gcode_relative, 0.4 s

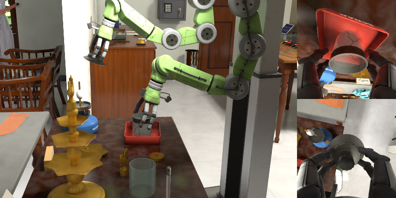R 580 -260 301, 37 -4 -93, 3 -100 6, 57, tips 19 -37 146, 18 36 146, -18 37 146, -18 -37 146. L 438 60 76, 35 -1 -94, 1 100 -1, 95, tips 19 58 147, 18 -53 147, -18 -52 147, -18 55 147. Base. Camera 813 1455 633, -26 -92 -30, -96 27 1

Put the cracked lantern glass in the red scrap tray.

T1 G91 G1 X0.0 Y0.0 Z0.0 A0.0 B0.0 C0.0 S41.9
T2 G91 G1 X0.0 Y-0.1 Z1.4 A0.0 B0.0 C0.0 S105.1
T2 M100 (thumb) -0.8 0.3 0.2
T2 M100 (index) 0.0 -2.9 0.1
T2 M100 (middle) 0.0 -2.5 0.3
T2 M100 (ring) 0.0 2.1 0.1
